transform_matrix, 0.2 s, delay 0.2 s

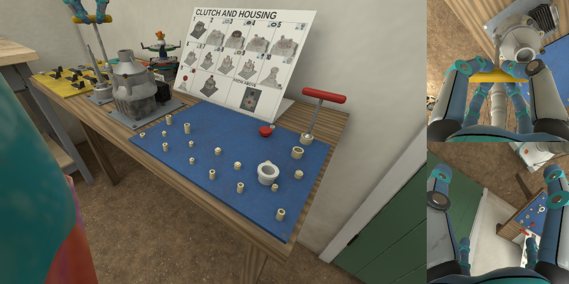R 383 -249 1301, 0 0 -100, 0 100 0, 126, tips 0 -73 123, 72 0 123, 0 72 123, -72 0 123. L 286 641 1054, 0 1 -100, 94 35 0, 18, tips 0 15 122, 16 0 122, 0 -17 122, -16 0 122. Base. Head 47 37. Camera 135 64 1089, 54 58 -61, 73 -68 0
right matrix: -1.000 0.000 -0.001 0.383 0.000 1.000 0.000 -0.249 0.001 0.000 -1.000 1.301; gripper: 0.126; thumb: 0.000 -0.073 0.123; index: 0.072 0.000 0.123; middle: 0.000 0.072 0.123; ring: -0.072 0.000 0.123
left matrix: -0.349 0.937 -0.004 0.286 0.937 0.349 0.010 0.641 0.010 0.000 -1.000 1.054; gripper: 0.018; thumb: 0.000 0.015 0.122; index: 0.016 0.000 0.122; middle: 0.000 -0.017 0.122; ring: -0.016 0.000 0.122
base: 0.000 0.000 0.000
head: 0.823 0.653

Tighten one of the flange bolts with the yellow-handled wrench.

left matrix: 0.477 0.879 -0.009 0.285 0.879 -0.477 0.011 0.640 0.006 -0.014 -1.000 1.053; gripper: 0.004; thumb: 0.000 -0.002 0.112; index: -0.006 0.008 0.108; middle: -0.002 0.003 0.111; ring: 0.008 0.007 0.107
head: 0.822 0.652
